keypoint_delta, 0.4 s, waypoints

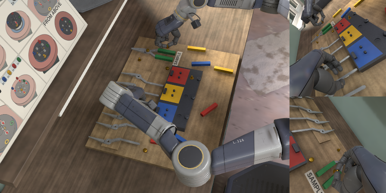R 33 1034 1100, 0 100 1, -99 0 -17, 0, tips 18 36 106, 19 53 108, 7 44 64, -9 41 58, -21 41 52. L -75 1041 797, 0 100 0, -31 0 -95, 18, tips 15 -30 124, 23 -63 125, 6 -63 125, -10 -41 66, -21 -39 59. Base. Camera 1094, -4 77 64, 100 5 0

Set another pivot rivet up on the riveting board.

R522501406504499505499499491t501503498i501496498m500500499r499501499l500501498 L500500500498499496501499504t500500500i500500501m500500500r500500500l501500500 B500500500
